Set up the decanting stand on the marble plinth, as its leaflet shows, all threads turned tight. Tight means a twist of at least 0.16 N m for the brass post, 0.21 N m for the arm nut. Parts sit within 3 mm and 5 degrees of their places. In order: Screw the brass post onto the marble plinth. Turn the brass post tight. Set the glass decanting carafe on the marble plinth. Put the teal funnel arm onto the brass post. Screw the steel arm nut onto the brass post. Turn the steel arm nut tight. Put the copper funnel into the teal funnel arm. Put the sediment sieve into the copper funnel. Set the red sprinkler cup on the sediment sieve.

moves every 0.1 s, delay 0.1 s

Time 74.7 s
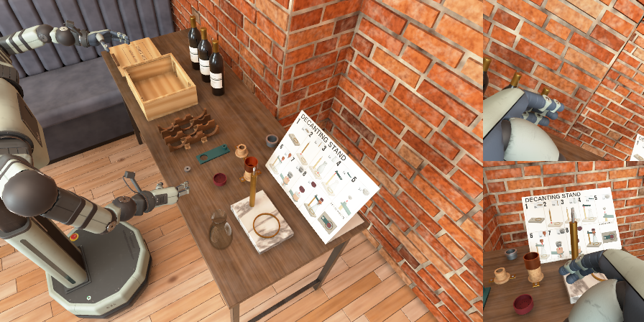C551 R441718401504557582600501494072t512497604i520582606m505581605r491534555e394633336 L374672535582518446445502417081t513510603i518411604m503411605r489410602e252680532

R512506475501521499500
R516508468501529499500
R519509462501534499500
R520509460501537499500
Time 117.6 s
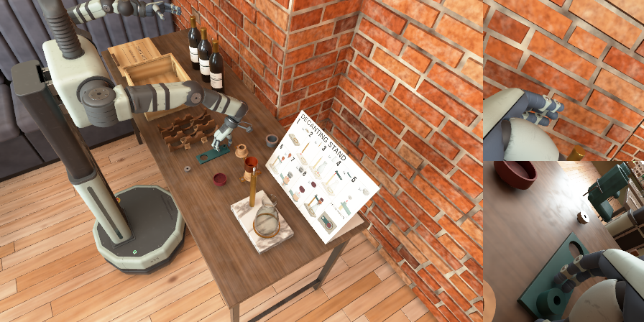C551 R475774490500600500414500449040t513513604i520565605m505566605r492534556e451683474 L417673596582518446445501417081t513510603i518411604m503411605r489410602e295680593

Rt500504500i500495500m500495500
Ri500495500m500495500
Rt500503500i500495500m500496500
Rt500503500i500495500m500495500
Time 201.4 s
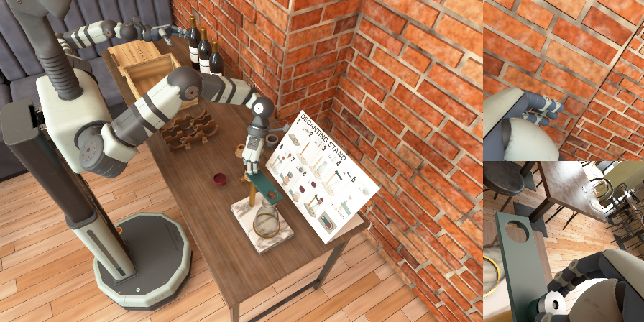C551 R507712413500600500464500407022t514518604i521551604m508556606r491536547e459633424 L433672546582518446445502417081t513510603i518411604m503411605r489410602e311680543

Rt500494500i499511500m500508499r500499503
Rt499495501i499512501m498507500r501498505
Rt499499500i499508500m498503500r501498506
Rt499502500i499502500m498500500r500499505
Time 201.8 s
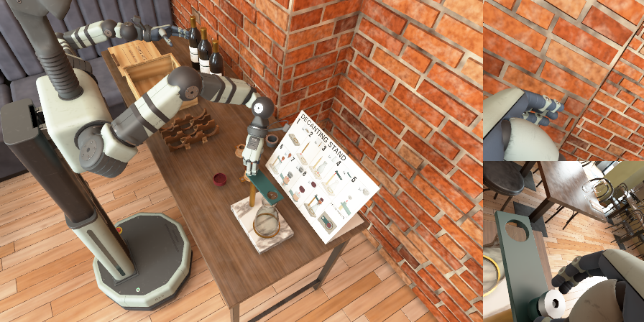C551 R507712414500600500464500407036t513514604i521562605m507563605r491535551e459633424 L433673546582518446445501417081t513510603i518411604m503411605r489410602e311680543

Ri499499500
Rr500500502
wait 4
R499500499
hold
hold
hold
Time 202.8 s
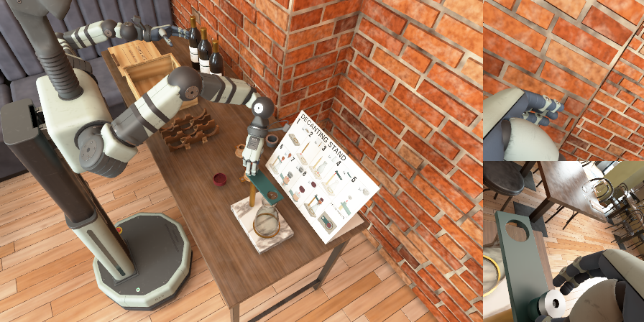C551 R507712414500600500464500407034t512516604i520562605m506563605r492534555e459633424 L433672546582518446445501417081t513510603i518411604m503411605r489410602e311680543

R498500498500493500500t500498500i500502500m500502500
R498501498500484500500
R498500498499475500500
R499499498499468500500
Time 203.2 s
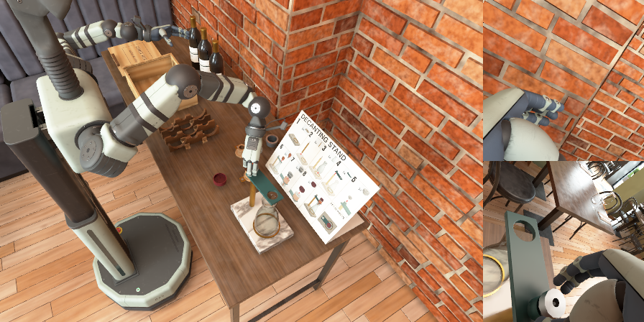C551 R507712414500600500484500401037t512515604i520564605m506564605r492534555e457628421 L433673546582518446445501417081t513510603i518411604m503411605r489410602e311680543

R500499499499465500500
R500499499499467500500
R500500499500479500500
R500500499500492500500
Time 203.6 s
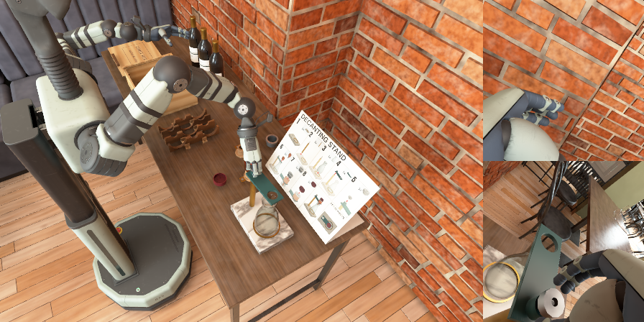C551 R507712414500600500527500404037t512514604i520564605m506564605r492534555e453620416 L433672546582518446445502417081t513510603i518411604m503411605r489410602e311679543

hold
R500500498500500500500
hold
R499499498t500502500i500499500m500499500
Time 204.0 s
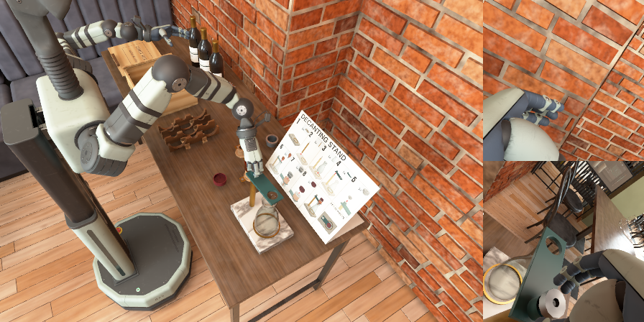C551 R507712414500600500528500404037t512514604i520564605m506564605r492534555e453620416 L433673546582518446445501417081t513510603i518411604m503411605r489410602e311679543

Rt500505500i500496500m500495500
hold
Rt500504500i500496500m500495500
Rt500503500i500496500m500495500
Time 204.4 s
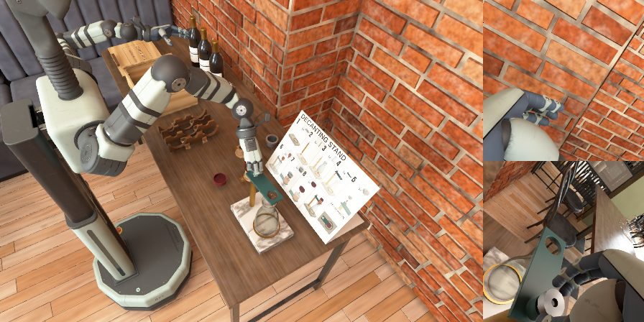C551 R507712414500600500528500404029t512518604i520560605m506560605r492534555e452620416 L433672546582518446445502417081t513510603i518411604m503411605r489410602e311679543

Rt500503500m500495500
Rt500498500i500496500m500495500
Ri500497500m500495500
Ri500496500m499500500
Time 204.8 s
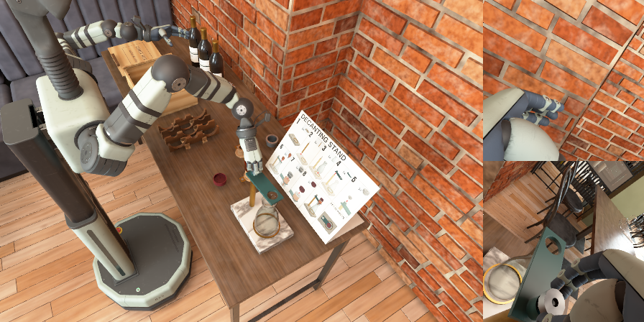C551 R507712414500600500528500404025t512519604i520556605m506555605r492534555e452620416 L433673546582518446445501417081t513510603i518411604m503411605r489410602e311679543

Ri500496500
hold
Rt501506500i500499500m500497499
Rt502517497i499494498m500491497r500500498
R499500499t502518496i499493498m500491497
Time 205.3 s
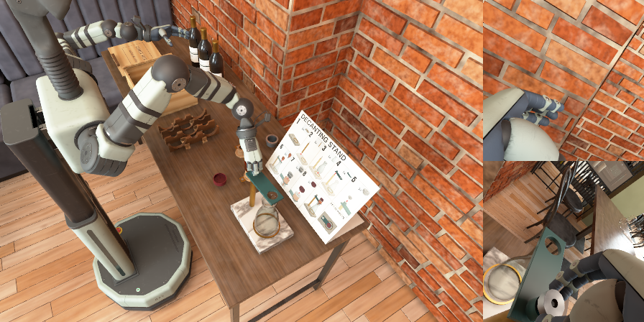C551 R507712414500600500528500404022t512519604i520554605m505554605r492534555e453620416 L433672546582518446445502417081t513510603i518411604m503411605r489410602e311679543

Rt502517495i499491497m500492497r500500497
Rt502519494i499490496m500491496
Rr500500498
Rr500500498
R500500498500501500500i498490497r500500498
R500500498500502500500
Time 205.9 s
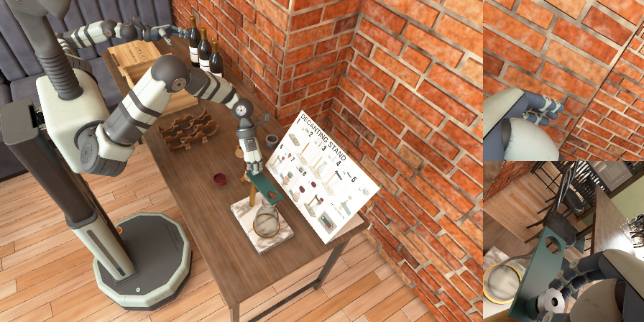C551 R507712414500600500528500404020t513521604i521553605m505553605r492534551e452620416 L433672546582518446445501417081t513510603i518411604m503411605r489410602e311679543

R500500498500503500500r500500498
R500500498501505500500
R499500498501507500500
R499500498500508500500r500501499
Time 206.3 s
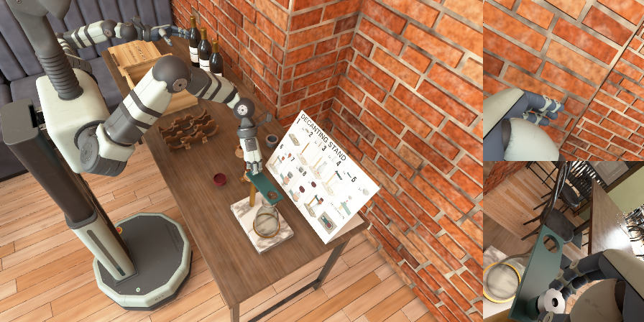C551 R507712414500600500522500403020t512521604i520553605m505553605r492534549e453621417 L433673546582518446445501417081t513510603i518411604m503411605r489410602e311679543

R499500498500509500500
R499500498501509500500t504522492i498490496m499489495r500501499
R499500498501509500500t506525491i498488496m499488495r500501499
R499500498500509500500t507527490i498487495m499486494
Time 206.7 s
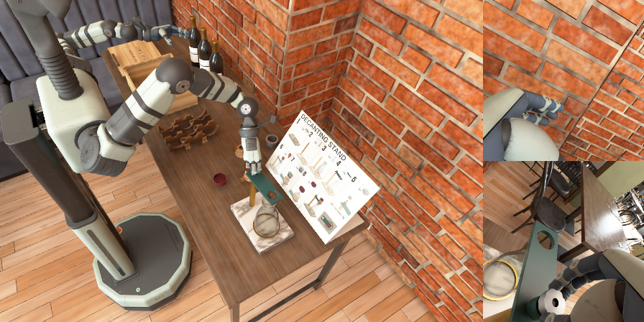C551 R507712414500600500510500401019t509521604i520552605m505553605r492535548e454623418 L433673546582518446445501417081t513510603i518411604m503411605r489410602e311679543

R499499498500509500500r500501499
R499500498500509500500t509527489
R499500498500508500500
R499499499501507500500
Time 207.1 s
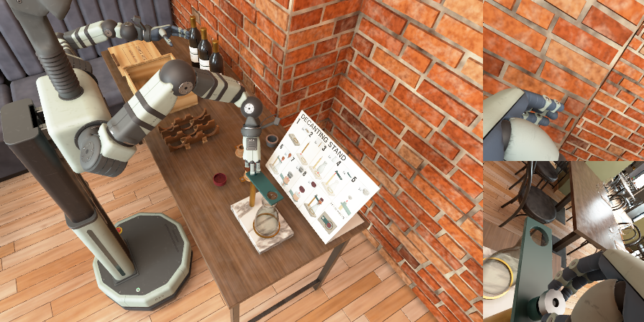C551 R507712414500600500498500400018t508522603i521552604m505553605r492536547e456625420 L433673546582518446445501417081t513510603i518411604m503411605r489410602e311680543

R499500498501505500500
R499500498500504500500t511527490
R499499498500503500500
R499500498500503500500t513527489m500486493
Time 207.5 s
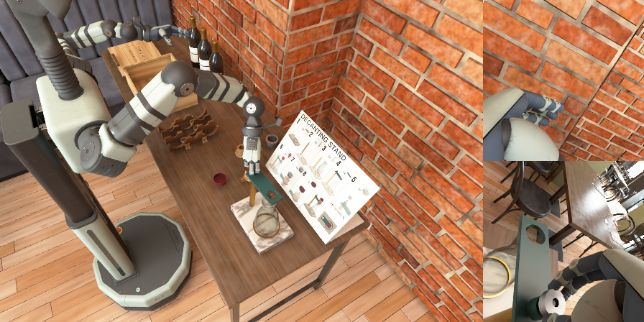C551 R507712414499600500491499400018t507522603i521552604m505553605r492536547e456627421 L433673546582518446445501417081t513510603i518411604m503411605r489410602e311680543

R499500498501504500500
R499500498501504500500
R500500498500503500500t514528489i496487495
R500500498500503500500
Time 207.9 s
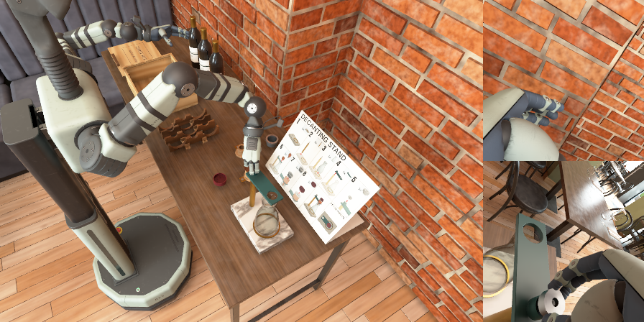C551 R507712414499600500487500401018t508522603i521551604m507553605r492536547e457628421 L433672546582518446445502417081t513510603i518411604m503411605r489410602e311680543

R500500499500504499500
R500500498500504499500t515528489m498485493
R500500498501504500500
R500500498500500500500t516528488
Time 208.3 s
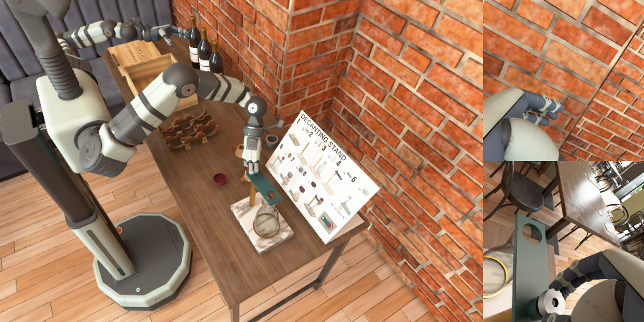C551 R507712414500600500483500401018t508522603i520552605m507553605r492536547e457629421 L433672546582518446445502417081t513510603i518411604m503411605r489410602e311679543

hold
hold
R500500498
Rt516529488
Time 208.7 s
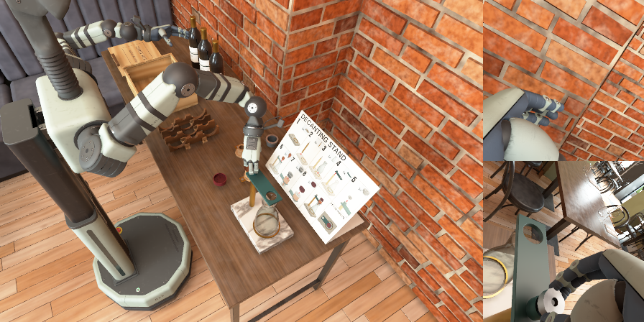C551 R507712414500600499485499401019t509521604i520552605m507553605r492536547e457629421 L433672546582518446445502417081t513510603i518411604m503411605r489410602e311679543

Rt512522493i498490496m498488495
Rt504508499i499496499m499496499
Rt499500500i500501500m500501500
Rt500500499
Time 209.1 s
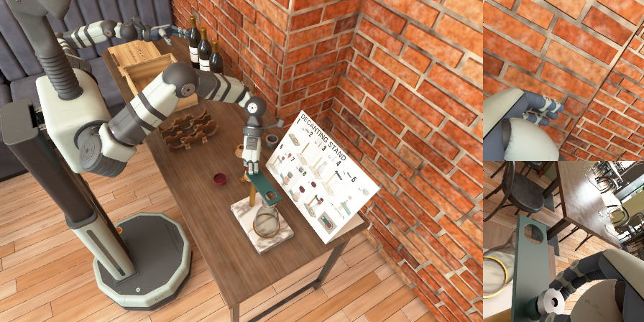C551 R507712414500600499485499401020t509520604i520553605m506553605r492536547e457628421 L433672546582518446445502417081t513510603i518411604m503411605r489410602e311679543

Rt501500500i500501500m501501500
Rt502500500i500501500
Rt502498500i500503500m500503500
Rt503495500i500507500m500508500r500499502
Rt504491500i500510500m499512499r500499504
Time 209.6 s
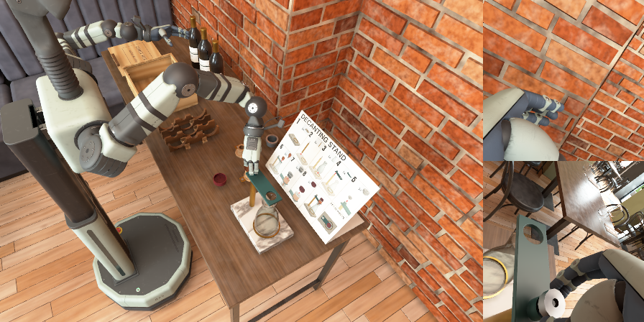C551 R507712414500600499484499401026t509518604i520556605m507556605r492536547e457629421 L433673546582518446445501417081t513510603i518411604m503411605r489410602e311679543

Rt503491501i500512501m499512500r500499505
Rt502491500i500512500m499511500r500499505
Rt501491500i500512500m499510500r500499504
Rt500490500i500511500m499511500r500499504
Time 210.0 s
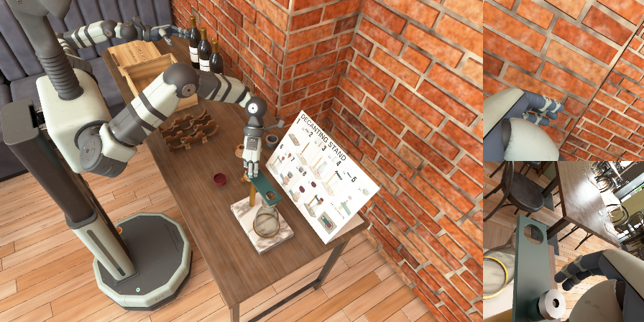C551 R507712414500600499484499401050t512507604i520570605m506571605r492535552e457629421 L433672546582518446445501417081t513510603i518411604m503411605r489410602e311680543

Rt500489500i500511500m500511500
Ri500508500m500508500
hold
hold
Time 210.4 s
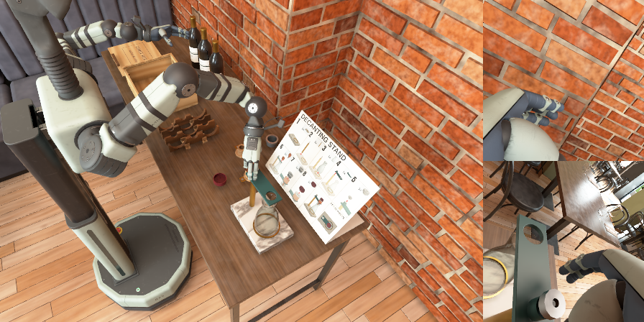C551 R507712414500600499484499401075t512495604i520584605m505583605r492534556e457629421 L433673546582518446445501417081t513510603i518411604m503411605r489410602e311680543

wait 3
R499499499
R499495499
R499491498
R499485498
R499481498
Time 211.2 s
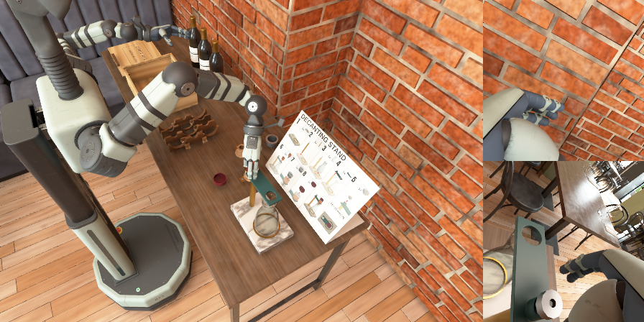C551 R507710414500600499484499401076t512495604i520584605m505583605r492534556e456628422 L433673546582518446445501417081t513510603i518411604m503411605r489410602e311680543

R499483498
R499488498
hold
hold
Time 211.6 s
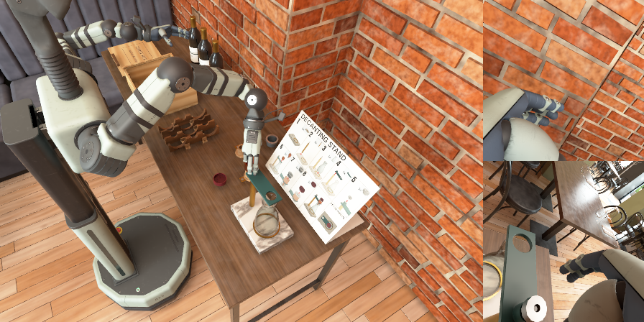C551 R507703414500600499484499401076t512495604i520584605m505583605r492534556e453625423 L433672546582518446445502417081t513510603i518411604m503411605r489410602e311679543

R499500499
hold
hold
hold
B496501500
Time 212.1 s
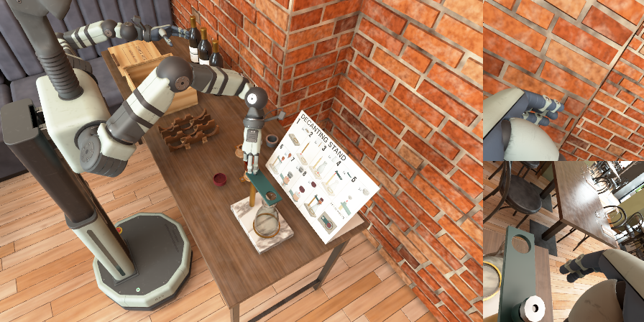C551 R507703414500600499484499401076t512495604i520584605m505583605r492534556e453625423 L433672546582518446445501417081t513510603i518411604m503411605r489410602e311679543

B485505500
B470511500
R494497497 B457515501
B449517501
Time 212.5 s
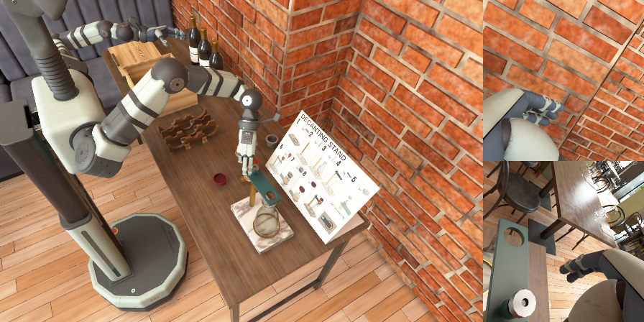C551 R500704412499600499484499401076t512495604i520584605m505583605r492534556e447625421 L427673544582519446445501417081t513510603i518411604m503411605r489410602e304680542

B449517501
B455516500
B468511500
B484506500
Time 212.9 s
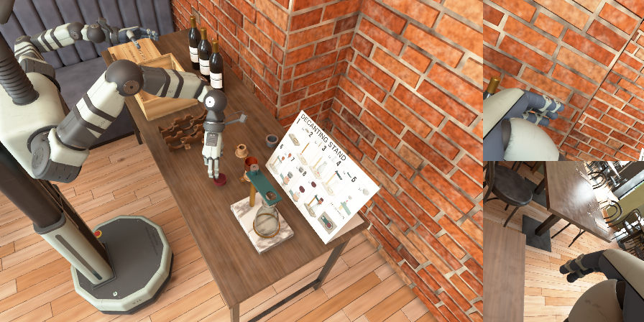C551 R476702408501600500484500401076t512495604i520584605m505583605r492534556e426625417 L401672540582518446445502416081t513510603i518411604m503411605r489410602e283680537

hold
hold
hold
hold
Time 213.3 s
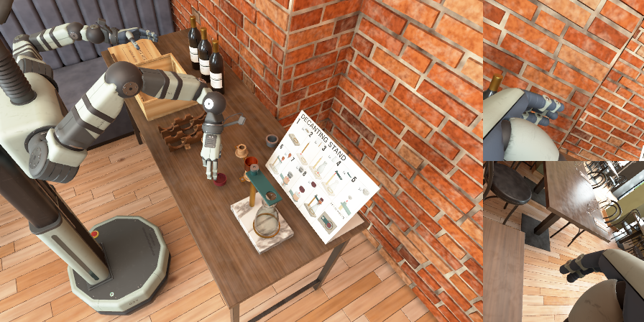C551 R477704408499600499484499401076t512495604i520584605m505583605r492534556e422626417 L402673540582519446445501417081t513510603i518411604m503411605r489410602e279679537

hold
hold
hold
hold
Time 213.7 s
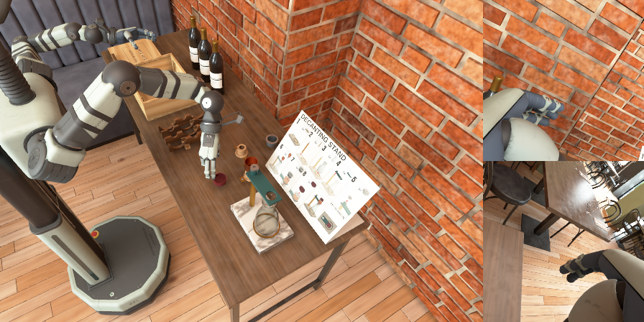C551 R475703408500600499484499401076t512495604i520584605m505583605r492534556e421625417 L400672540582518446445502416081t513510603i518411604m503411605r489410602e279680537

hold
hold
R496503499500498498500
R493509501499494495500
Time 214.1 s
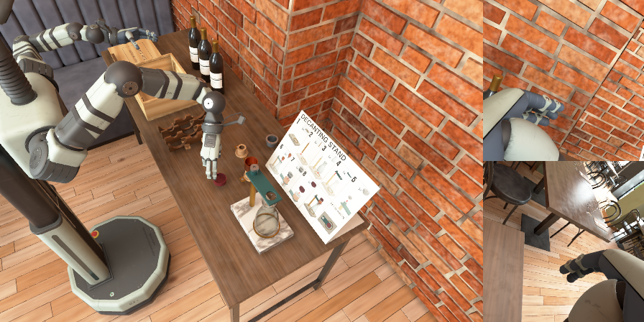C551 R475704408501600499485499401076t512495604i520584605m505583605r492534556e421625416 L401673540582518446445501417081t513510603i518411604m503411605r489410602e279680537

R489519504498489490500
R488528508499483486500
R491536514500477481500
R496541519502473478500
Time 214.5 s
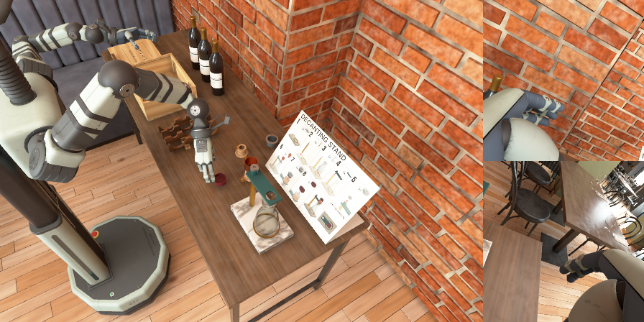C551 R472713411516599500504499400076t512495604i520584605m505583605r492534556e421621412 L401672540582518446445502417081t513510603i518411604m503411605r489410602e279680537

R505543524504471477500
R515541526507471477500
R524538526510471477500
R531534525512470478500
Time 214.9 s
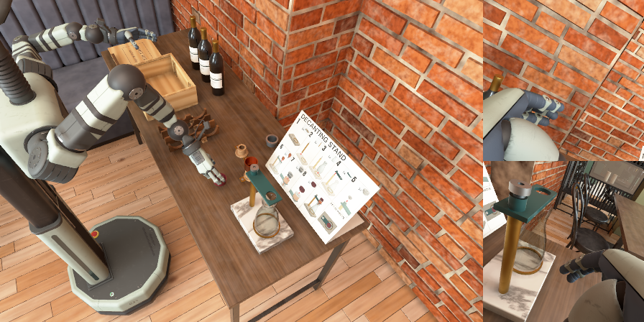C551 R475730423543588521543500410076t512495604i520584605m505583605r492534556e424627416 L401673540582518446445501417081t513510603i518411604m503411605r489410602e279679537

R535531523513470480500
R538528521514471482500
R536523517514475485500
R531517514513479488500
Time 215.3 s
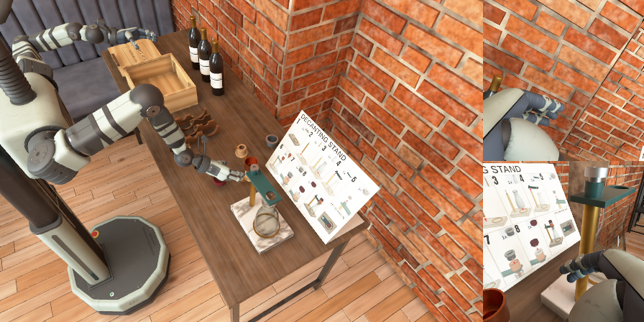C551 R491744435547564560578501437076t512495604i520584605m505583605r492534556e434647417 L401673540582518446445501417081t513510603i518411604m503411605r489410602e279679537

R521511510509485491500
R513505506506490494500
R507502503503495497500
hold
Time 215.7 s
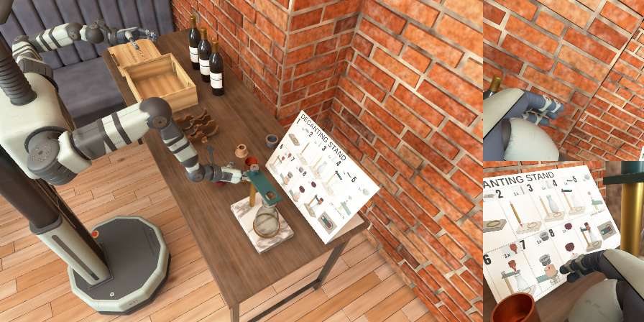C551 R497747439542553574586500450076t512495604i520584605m505583605r492534556e436654417 L401672540582518446445501416081t513510603i518411604m503411605r489410602e279680537

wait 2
R500499498
R500500499
R501504502
R504510506500499500500
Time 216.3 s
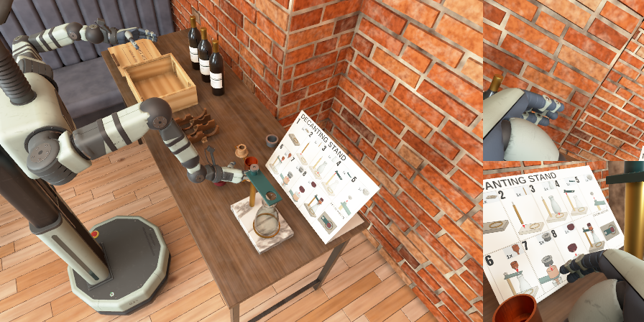C551 R498747439542553574587500450076t512495604i520584605m505583605r492534556e436655418 L401672540582518446445501417081t513510603i518411604m503411605r489410602e279680537

R509517514
R512522521
R512520522
R510515518
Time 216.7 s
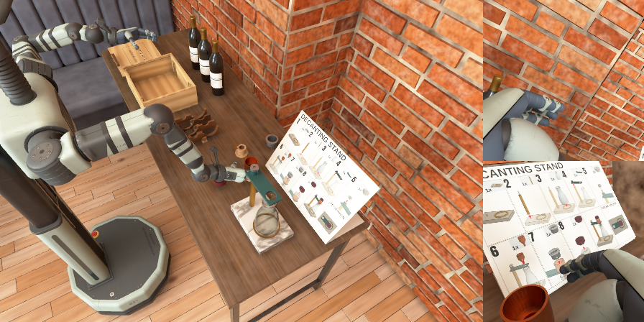C551 R501754445542553574587500451076t512495604i520584605m505583605r492534556e436663419 L401672540582518446445501416081t513510603i518411604m503411605r489410602e279679537

R508510513
R505507509
R502503504
hold
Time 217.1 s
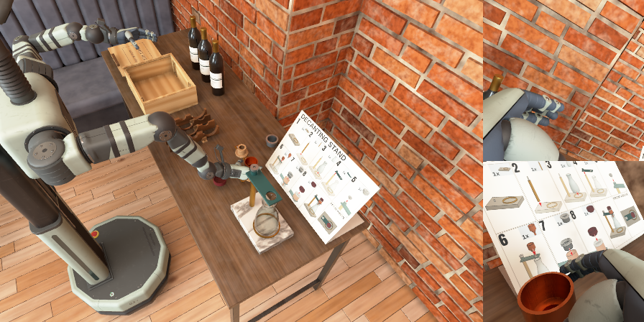C551 R505759452542553574587500451076t512495604i520584605m505583605r492534556e436670420 L401673540582518446445501417081t513510603i518411604m503411605r489410602e279680537

hold
Rt500503500i500499500m500498500
Rt500507500i500495500m500495500
Rm500495500
Rt500506500i500496500m500495500
Rt500506500i500496500m500495500
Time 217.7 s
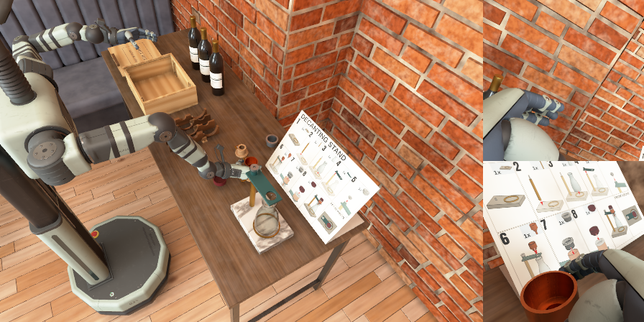C551 R505759452542553574587500451066t513501604i520579606m505579605r492534556e436671420 L401673540582518446445501417081t513510603i518411604m503411605r489410602e279680537

Rt500507500i500496500m500495500
Rt500506500i500496500m500495500
Rt500505500i500496500m500495500
Rt500499500i500496500m500495500
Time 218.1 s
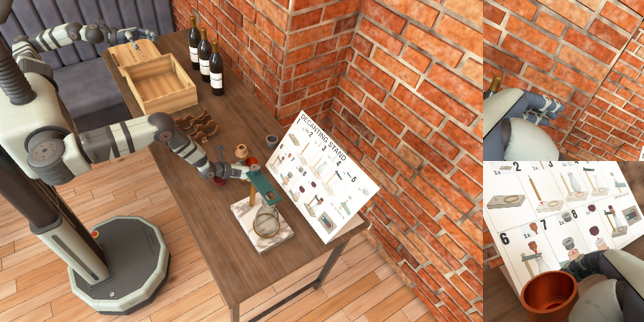C551 R505759452542553574587500451055t513507604i520575606m505574605r492534556e436671420 L401673540582518446445501417081t513510603i518411604m503411605r489410602e279680537

Rt500499500i500496500m500501500
Rt500503500i499500500m500499500
Rt500511500i500499500m500497500r500500499
Rt501517499i500496500m500493499r500500497
Ri500494500m500493499
Ri500493500m500491499
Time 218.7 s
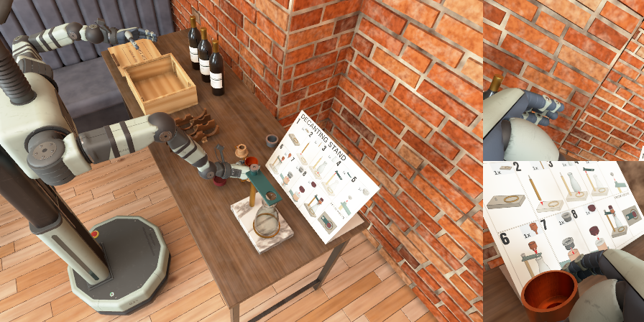C551 R505759452542553574587500451051t513509605i520573605m505573605r492534554e436671420 L401673540582518446445501417081t513510603i518411604m503411605r489410602e279680537

Rt501515498r500500498
R500499499r500500498
R500496499m500492499r500500498
R500491499
R500483499r500500498e498486503
R499476498e497479504
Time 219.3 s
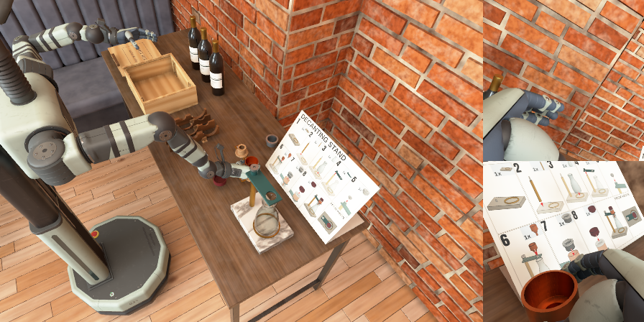C551 R505758452542553574587500451050t513510604i520572606m505572605r492534551e436669420 L401673540582518446445501417081t513510603i518411604m503411605r489410602e279680537

R499472498
R499471498r500501498
R500478498
R500486498
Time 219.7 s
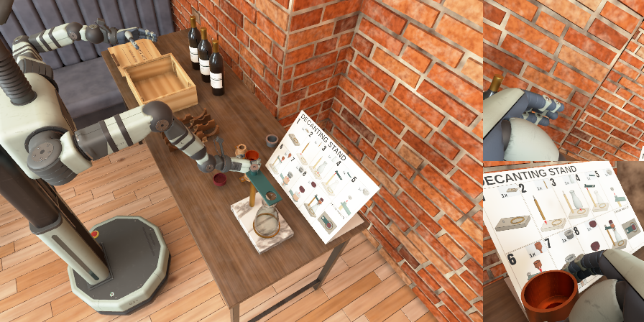C551 R505748452542553574587500451050t513510604i520572606m505572605r492534549e435659421 L401672540582518446445502417081t513510603i518411604m503411605r489410602e279680537

R500493499
Ri499493500r500501499
hold
hold
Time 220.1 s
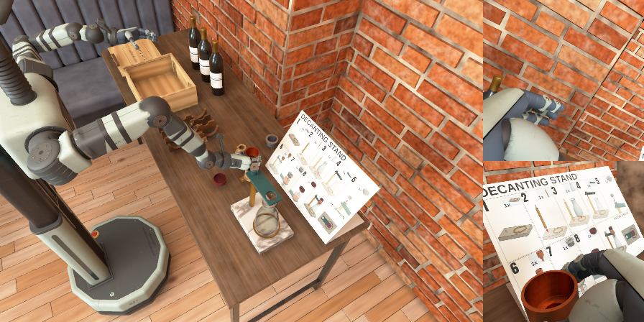C551 R505744452542553574587500451050t513510604i520572606m505572605r492535547e434656420 L401673540582518446445501417081t513510603i518411604m503411605r489410602e279680537

R499499498
R499498498
R497494495500501500500
R495488492500502500500
